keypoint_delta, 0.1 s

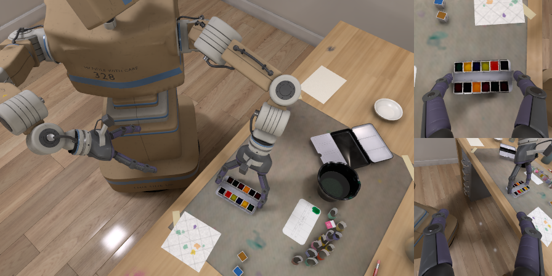R -167 695 394, 76 60 25, 40 -12 -91, 126, tips 0 -74 146, 0 74 147. L 92 783 308, -26 87 -42, -85 0 53, 114, tips 0 66 147, 0 -65 147. Camera 802, 0 85 52, 100 0 0

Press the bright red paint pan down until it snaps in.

R515513490533475496500490482t500500500i500500500 L462500486510500500477499503t500488502i500517502
